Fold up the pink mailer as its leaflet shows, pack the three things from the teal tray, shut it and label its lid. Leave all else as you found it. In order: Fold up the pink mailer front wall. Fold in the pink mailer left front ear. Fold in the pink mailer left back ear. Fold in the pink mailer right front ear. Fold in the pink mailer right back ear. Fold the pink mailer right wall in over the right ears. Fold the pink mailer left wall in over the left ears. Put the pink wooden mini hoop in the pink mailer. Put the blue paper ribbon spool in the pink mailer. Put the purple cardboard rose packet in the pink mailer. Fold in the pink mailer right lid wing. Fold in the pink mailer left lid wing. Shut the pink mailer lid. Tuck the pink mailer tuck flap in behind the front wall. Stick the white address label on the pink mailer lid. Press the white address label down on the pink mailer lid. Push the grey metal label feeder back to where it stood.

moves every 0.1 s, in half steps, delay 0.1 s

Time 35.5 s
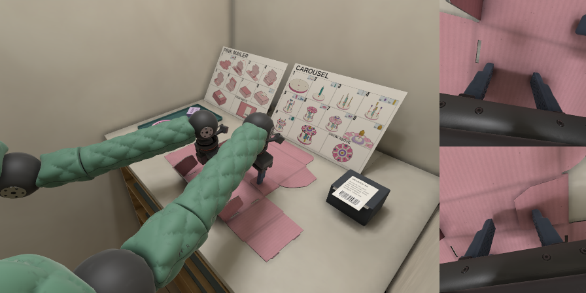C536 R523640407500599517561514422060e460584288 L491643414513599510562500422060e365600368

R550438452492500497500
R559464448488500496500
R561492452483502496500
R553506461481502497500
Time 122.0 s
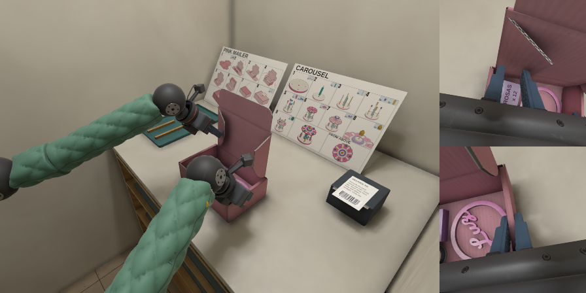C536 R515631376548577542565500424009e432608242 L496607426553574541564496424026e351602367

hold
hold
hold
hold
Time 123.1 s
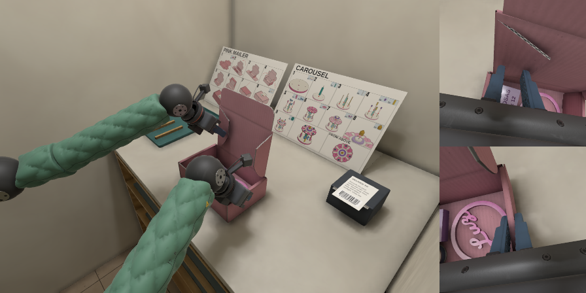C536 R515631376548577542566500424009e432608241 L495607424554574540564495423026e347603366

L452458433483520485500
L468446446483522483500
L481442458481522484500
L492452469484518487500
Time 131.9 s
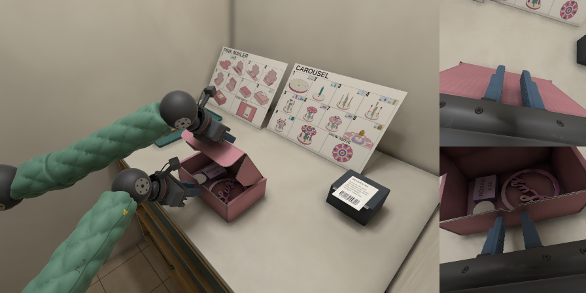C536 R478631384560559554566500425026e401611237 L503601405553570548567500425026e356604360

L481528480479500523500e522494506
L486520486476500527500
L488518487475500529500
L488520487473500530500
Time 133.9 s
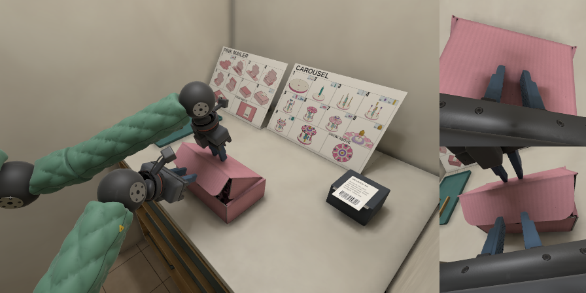C536 R476608376546548574580512442026e415611218 L496612400522595520567500425026e368601361

hold
hold
R502514510
R508532520
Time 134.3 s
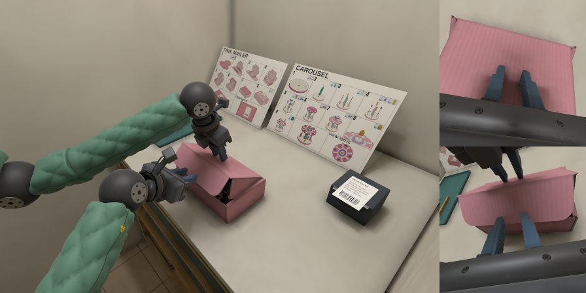C536 R476609376546548574580512442026e415611218 L496612400522595520567500425026e368601361

R515538526
R521534526
R526526526
R523518521 L497498497
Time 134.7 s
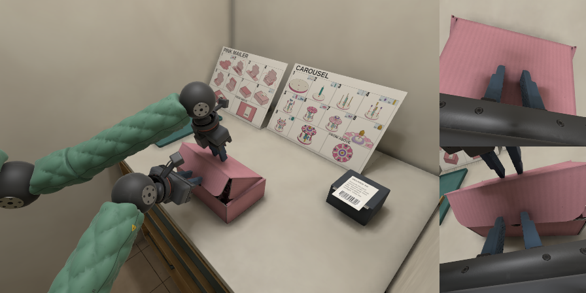C536 R480617382547548574580512442026e417611223 L496612400522595520567500425026e368601361

R510516509 L493504494
R494518496 L489510489
R490512491 L488514487
L489514489
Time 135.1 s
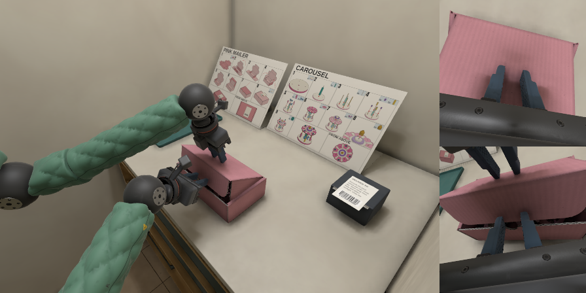C536 R482621384546549574580512442026e417611224 L495614399522595520567500425026e367602360

L491516493
R499496496 L493520494
R486490469 L493526494
R474482439 L493532492
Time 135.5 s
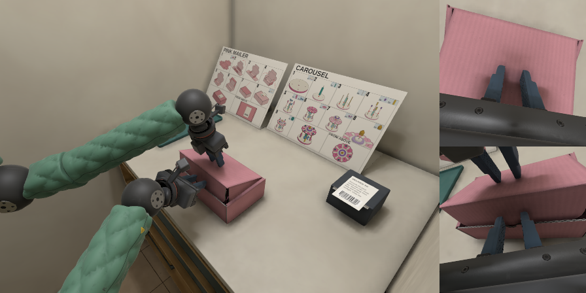C536 R481621382546549574580512442026e415611221 L494617397523595520567500425026e364603359

R475476417e489494425 L493530494
R486474417e501492426 L496522495
R496484446e507494454 L497520497
R498494479e508498488 L497520499
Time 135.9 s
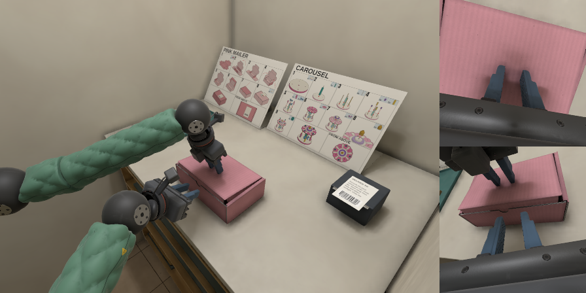C536 R476617367546548574580512442026e413610207 L493623396523595520567500425026e362604357

Re507500506 L498514501
L498502501
L497476499
L499452498
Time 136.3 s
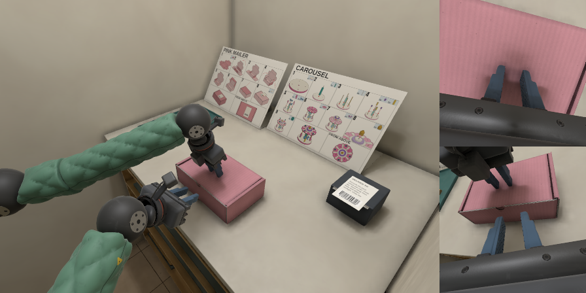C536 R477617366546548574580512442026e413610206 L493625396522595520567500425026e362604357

L499438498
L499442498
L499460498
hold
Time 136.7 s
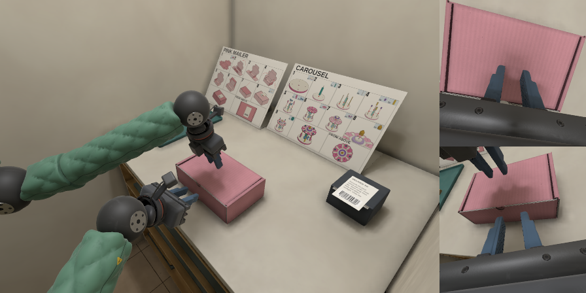C536 R477617366546548574580512442026e413610206 L493614396523595520567500425026e364603359

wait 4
L497498499
hold
hold
hold
R530486510509506512500 L499492507500514500504
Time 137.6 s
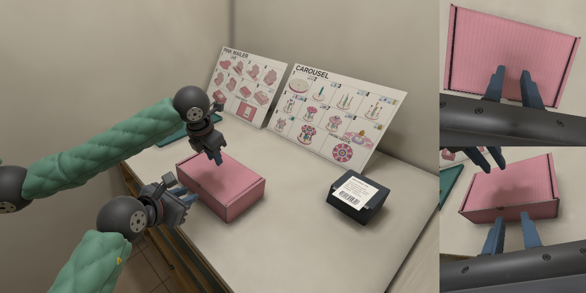C536 R477617366546548574580512442026e413610206 L493613396522595520567500425026e364603359

R564476520518512523500 L500488515500528500500
R579472526520514529500 L500486522500534500500
R579474526520514529500 L502488521500534500500
R579470526523514530500e544500551 L502484521500536500500
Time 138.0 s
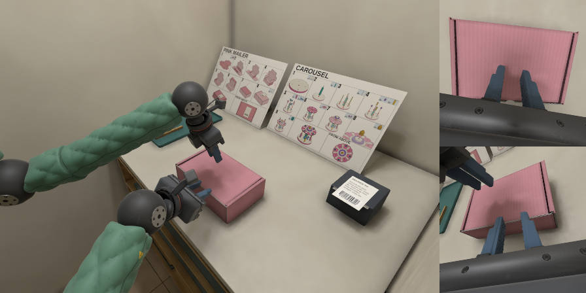C536 R490613370545547576572531438026e419610215 L493612400526595516551500414026e362600367

R579470524523514530500 L500484517500536500500
R577472521520514529500 L500486515500534500500
R578472518520514529500 L500486515500534500500
R579476514522514528500 L499484518501534502500
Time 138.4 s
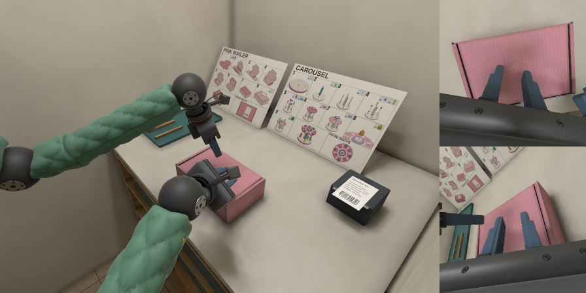C536 R507607376543545579556555438026e426610225 L494609404528595509527501404030e360597377

R578480507522514528500 L500486517501534502500
R578484497520514529500 L500486517498534501500
R577486488520514529500 L500486517498536501500
R577490482522514528500 L499486518500536500500
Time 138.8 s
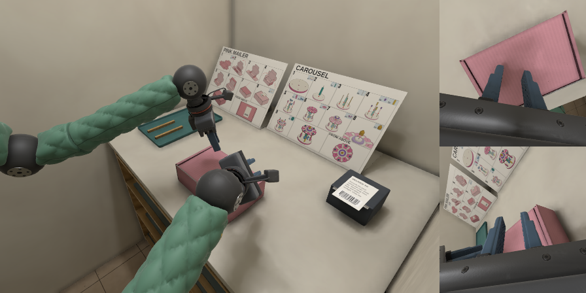C536 R524604377542542581536574443026e431609231 L494607408529596501502500400030e360593385

R576496474522514528500 L500484517500534500500
R576498465522516528500 L500484515500534500500
R574502459520514529500 L500486515500534500500
R573504456520514529500 L499486518500534500500
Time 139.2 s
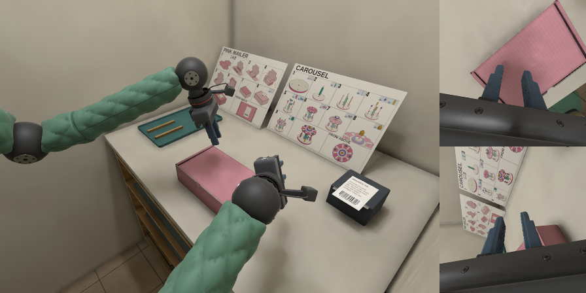C536 R540604372542537583514588454026e436608232 L494605412528596494477501403030e360588394

R576506452521514526500e535492497 L498486516501532502500
R576506452521514526500e535490497 L499488509501520502500
R575506451520514529500e536490503
R575506451521514530500e533490508
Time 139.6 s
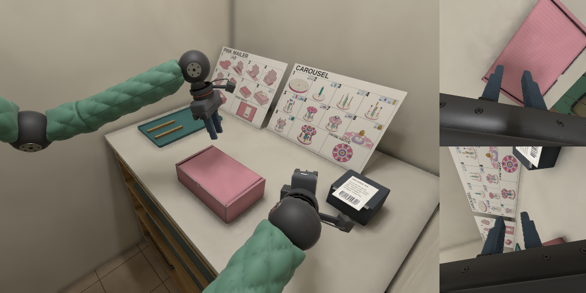C536 R556606363543533584491594467026e441607231 L494603415525596489459500409030e360585398

R568506455519514527500e532492509
R545502471513510516500e523494510
R515498490e514496509
Re508496510
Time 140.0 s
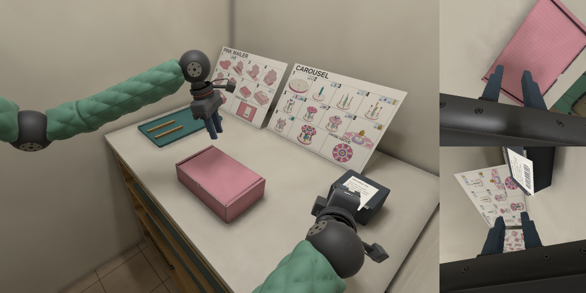C536 R568607355544531584474594479026e445606231 L494603415525596489459500409030e360585398

R497496499
R500504500501500497500
R515536511506500493500 L499498498
R531570524510500487500
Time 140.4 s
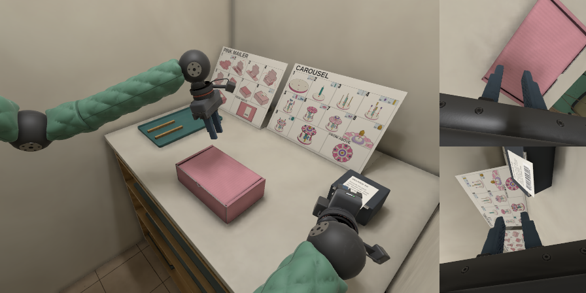C536 R568608356545530584475595480026e446605231 L494603415525596489460500409030e360585398

R541582533510500487500
R542570530508500488500
R539542527
R531518524
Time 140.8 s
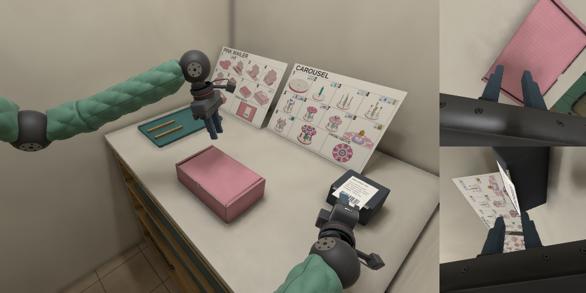C536 R577624363547520586483598486026e458601232 L494603415525596489460500409030e360585398

R527502524502500499500
R526498522
R517500515
hold
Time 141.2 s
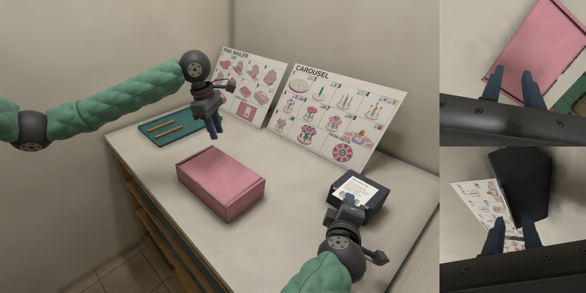C536 R584626367547519586484598488026e463599238 L494603415525596489460500409030e360585398

hold
hold
hold
hold
R497494499
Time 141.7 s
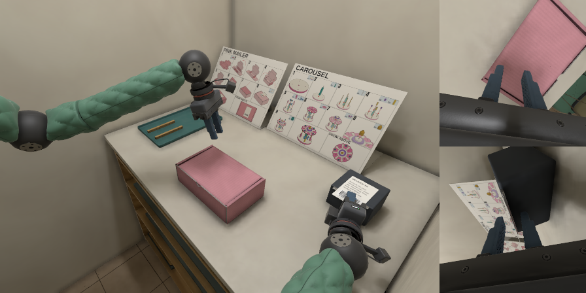C536 R584626368547519586484598487026e463599238 L494603415525596489460500409030e360585398

hold
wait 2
R497494499500500500474
hold
hold
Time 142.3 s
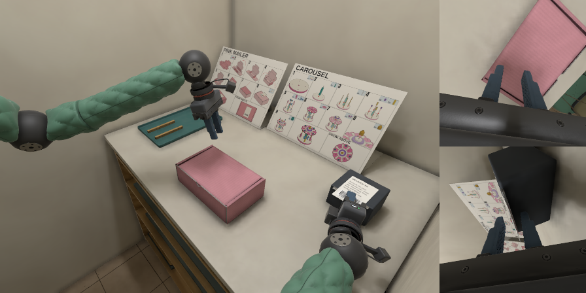C536 R584626368547519586484598487016e463599238 L494603415525596489460500409030e360585398

hold
hold
R499496498
hold
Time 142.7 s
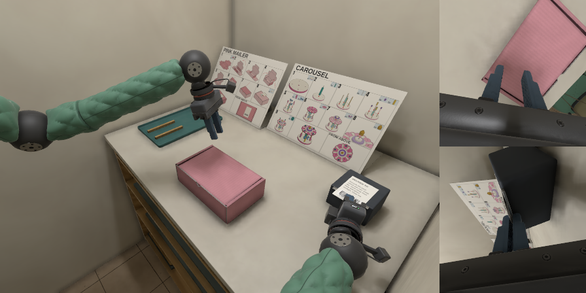C536 R584626368547519586484598488004e462599238 L494603415525596489460500409030e360585398

hold
hold
hold
R496490495
R489482489
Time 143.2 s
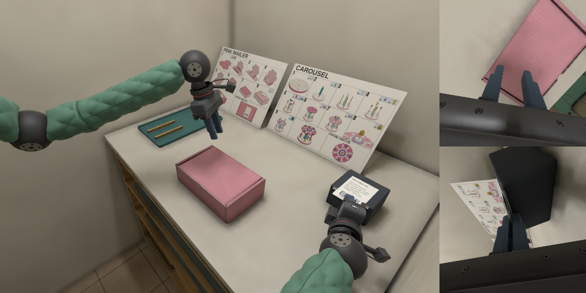C536 R584626368547518586484598488004e462599238 L494603415525596489460500409030e360585398

R478468483499500503500
R468452474497500503500e484508481
R460442469497500503500
R454436467498500505500
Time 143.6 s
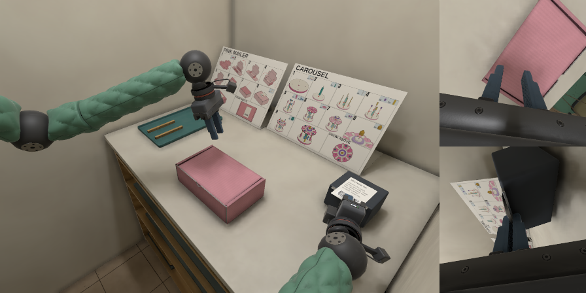C536 R580621365547522586481597485003e457602232 L494603415525596489460500409030e360585398

R447434474496498506500
R437436489494496507500
R425434502493496509500
R413436513492496512500
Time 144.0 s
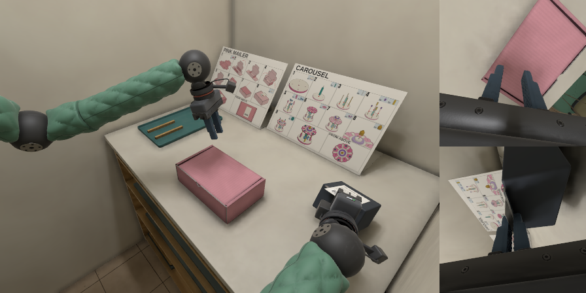C536 R568612359543535583471593476004e445606233 L494603415525596489460500409030e360585398

R402438520489496515500
R397458517482494520500
R405462521482496520500
R403468522484496519500
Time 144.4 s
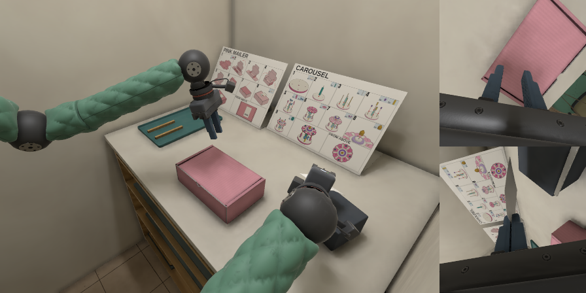C536 R549600362536549580460585466000e435607240 L494603415525596489460500409030e360585398

R403476526489496515500
R400484529493496509500
R399496534500496500500
R402508539507498491500
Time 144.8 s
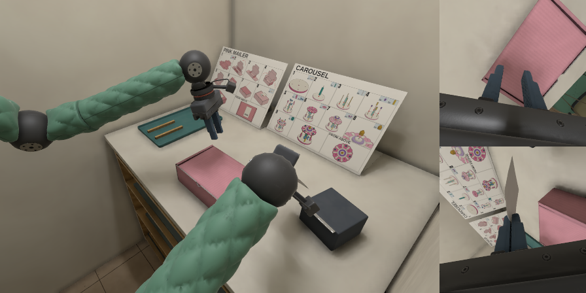C536 R529596368530557576454579459000e424609244 L494603415525596489459500409030e360585398

R407518542515498483500
R412528544520498479500
R418534543523500476500e430504481
R418536543525500475500
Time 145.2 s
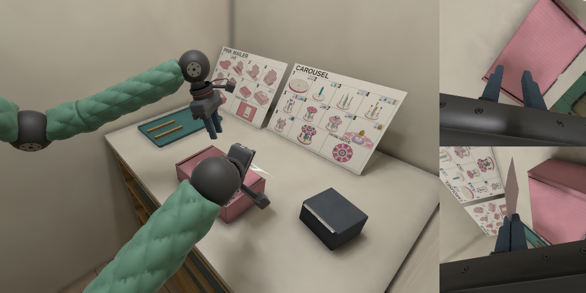C536 R510601378535545582465588468000e406610242 L494603415525596489460500409030e361585398

R418536543525500475500
R416532544526500473500
R434524533520500479500
R465512514511500489500
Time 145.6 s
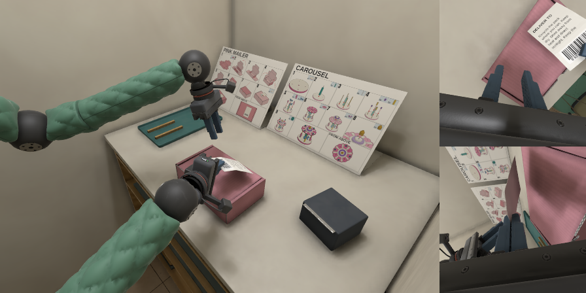C536 R492609388542523588482597484000e395610237 L494603415525596489460500409030e361585398

hold
hold
hold
hold
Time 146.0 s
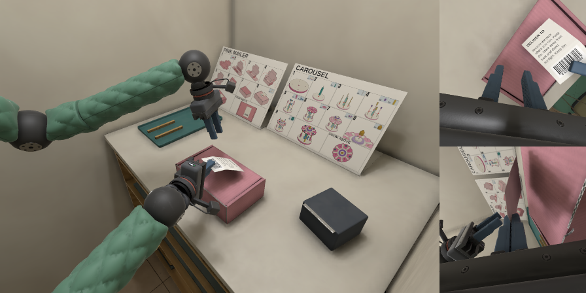C536 R490610388543519588484598486000e395610236 L494603415525596489460500409030e361585398

hold
hold
R501498497
hold
hold
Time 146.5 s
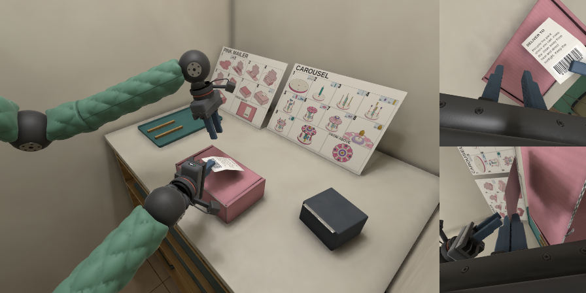C536 R490610389543519588484598486000e395610236 L494603415525596489460500409030e361585398

hold
R499496496503490501500
R497496499503482503500
R501498497503478503500
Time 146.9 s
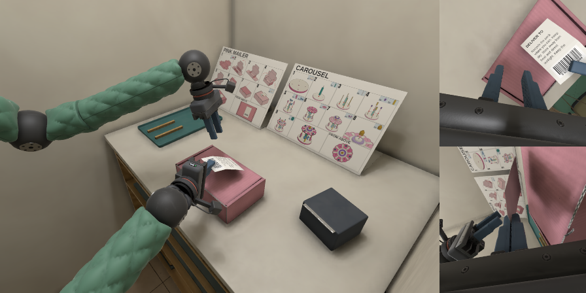C536 R490610389537519591484598486000e404611231 L494603415525596489460500409030e361585398

R501498497503478503500
R500498496503486501500
R499500496 L499498496500498500500
R496514500500498500500 L507506484500486500500
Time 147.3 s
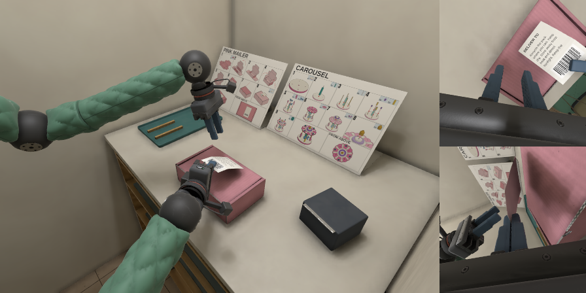C536 R491610388527518595484598486000e419611223 L494603415525596489460500408030e361585398

R497530499 L519516471501474504500
R499536496 L526522462502468506500
R500532494 L529522460502466506500
R498532494 L527524461500466504500
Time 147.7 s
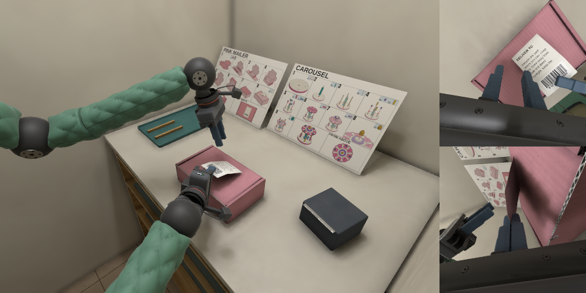C536 R490617388527518595484598486000e422610221 L499608408524597495480500402030e366588391

R496526495 L526524464500466504500
R497516497 L523534465502468506500
L520546468502472506500
L509556479501482502500
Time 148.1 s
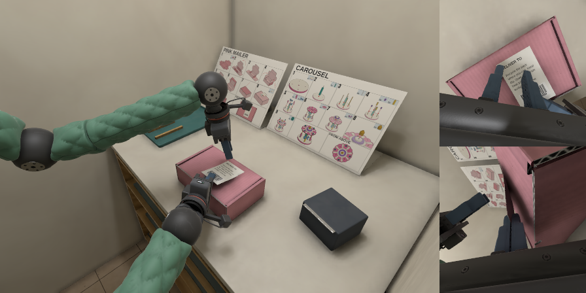C536 R490621388527518595484598486000e423610220 L504616402521598501503500400030e371592382

L502556488
L497546497
L497528499
L498512501
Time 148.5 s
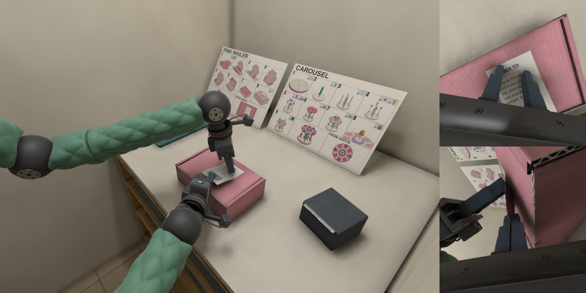C536 R490621388527518595484598486000e423610221 L505625400521598501507500400030e370593379

hold
hold
R499492498500500500518
R495486493
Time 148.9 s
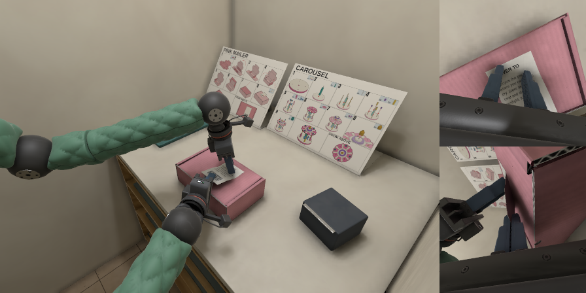C536 R490621388527518595484598486000e423610221 L505625400521598501506500400030e370593379

R478484478
R463486461
R463488439
R477486421
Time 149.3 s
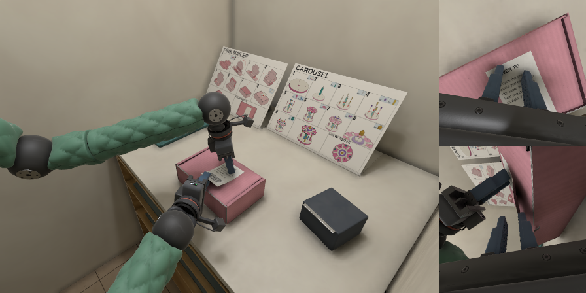C536 R484619380527518595484598486018e416610214 L505625400521598502507500400030e371593379

R493486408499500503500e510488412
R501486400e519482402 L499504498
R505486395499500503500e518478400 L499490498
R505486395499500503500e516474401 L494474496
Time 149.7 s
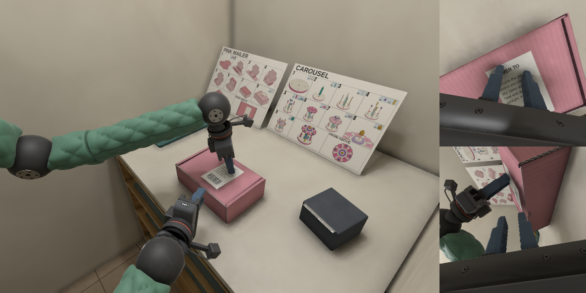C536 R484617363527519594483597485018e417608199 L505625400521598502507501400030e371593379

R505486395499498503500e520468399 L471472475
R501486396498498501500e523462400 L448486456
R503486393498500501500e524456398 L455514464
R501486396499500503500e526450399 L481532486
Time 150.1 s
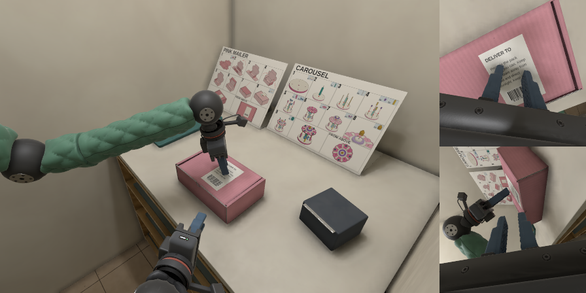C536 R485614338526522594481597483018e419599171 L498623394521598502506500400030e364596377

R506488396497500503500e531444399 L497528499
R506490407e530444408 L501506502
R503494443e521464444 L500486500
Re512486480 L497468497
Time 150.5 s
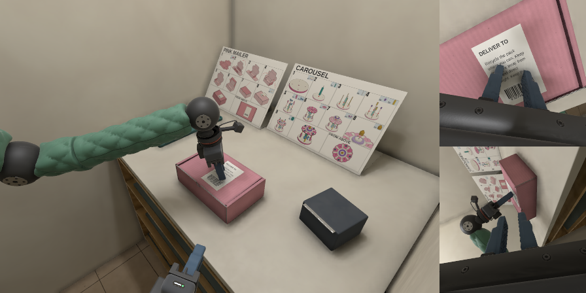C536 R486612319526523594479596482018e424588152 L497625394520598502507501400030e364596377

R496496501 L474466478
L450482462
L456504466
L479518485
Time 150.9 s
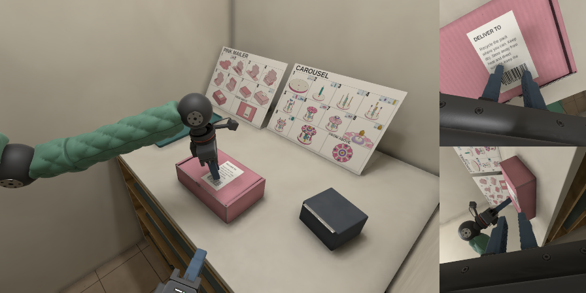C536 R486612319526523594480596482018e424588152 L491621388521598502506500400030e358598375

L497526497
L501528502
L501518502
L496508501
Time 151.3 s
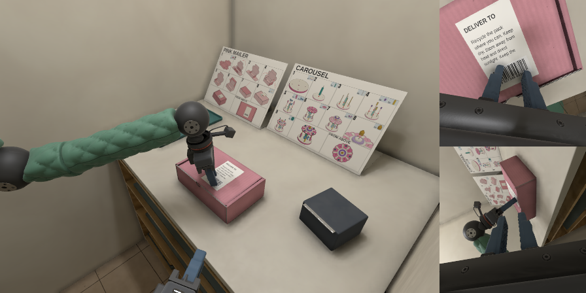C536 R487612319526523594479596482018e424588152 L491626388521598502507500400030e357599374

hold
hold
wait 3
R497498503
hold
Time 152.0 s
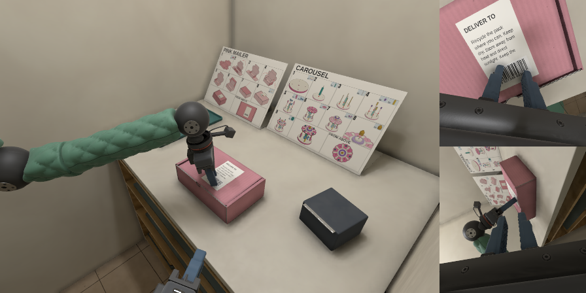C536 R486612319526523594480596482018e424588152 L491626388521598502506501400030e357599374

hold
hold
L499482498500500500531
L506458493499498498500
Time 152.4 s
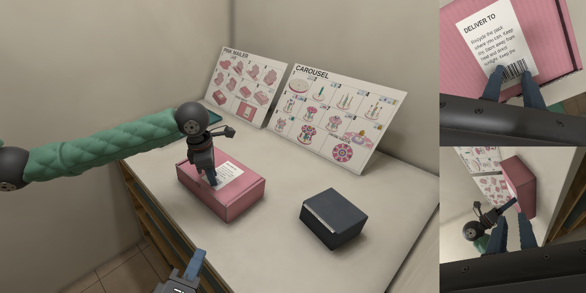C536 R486612320526523594479596482018e424588152 L491625388521598502506501400031e357599374

L535450469499490492500
L565462442499484487500
L584472423500480483500
L586476425500478483500
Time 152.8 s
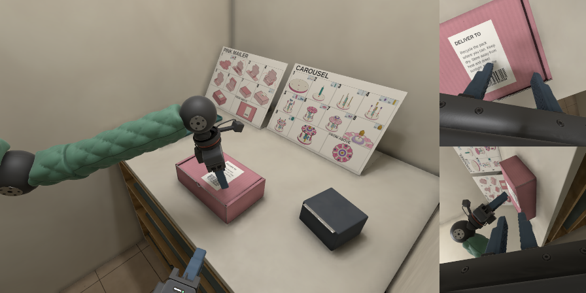C536 R486612320526523594479596482018e424588152 L503617378528596504517499401060e367599366

L584484430500478483500
L583490432500480483500
L585504432500480483500
L586514435500480483500
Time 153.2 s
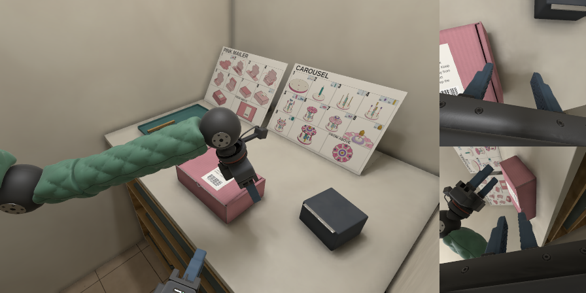C536 R486612320526523594480596482018e423588152 L522616363538592509531496405060e379600353

L587526437501480482500
L586534440501480482500
L584536441500482483500
L577534445500484485500e555478480
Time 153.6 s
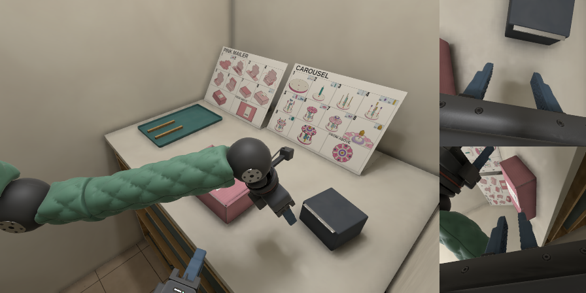C536 R486612319526523594479596482018e423588152 L540623350547587515544492410060e390598339

L549522465500488489500e538482509
Le518490512
L497498503
hold
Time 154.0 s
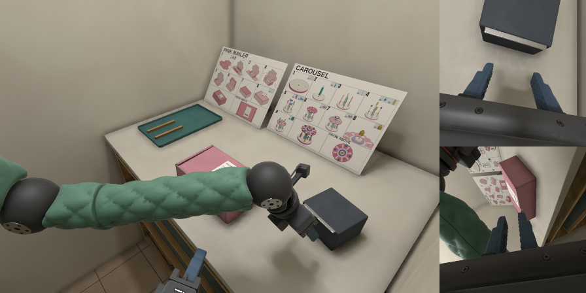C536 R486612320526523594480596482018e423589153 L547626346550585517548490413060e394596340

hold
R497498499
hold
L499498503
